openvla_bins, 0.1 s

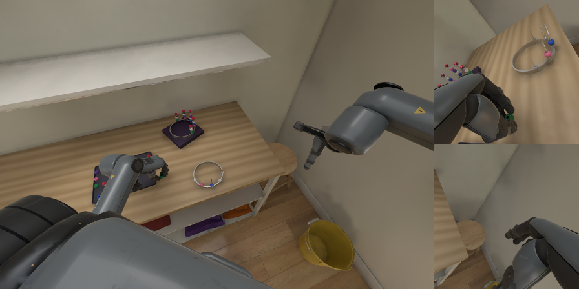R 306 25 526, 0 63 78, 61 -62 50, 96, tips 17 -13 122, 29 106 123, 6 107 125, -18 107 121. L -244 136 729, -1 62 78, -66 58 -47, 8, tips 17 -33 124, 25 -59 125, 6 -57 125, -13 -41 60. Camera 1500, 0 -63 -78

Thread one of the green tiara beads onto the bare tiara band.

128 128 128 128 128 128 255 128 128 128 128 128 128 128 128 128 128 128 128 150 124 125 128 128 128 0 128 128 128 128 128 128 128 128 128 128 128 128
